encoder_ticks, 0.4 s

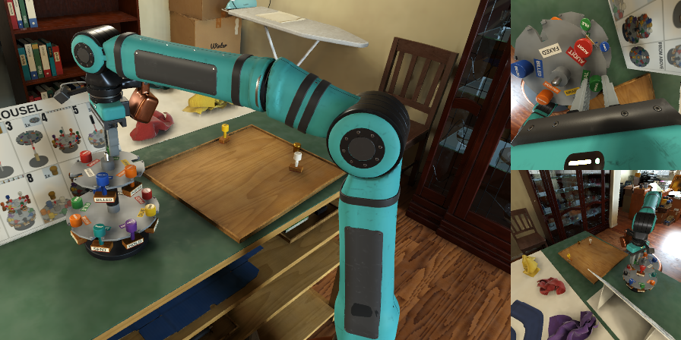R joints -26 5 86 0 89 124, 643 286 1042, 0 0 -100, 99 -13 0, 22. Camera -179 600 1523, 62 -58 -53, -65 -76 7
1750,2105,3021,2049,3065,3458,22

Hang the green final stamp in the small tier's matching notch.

1751,2104,3021,2048,3066,3457,42
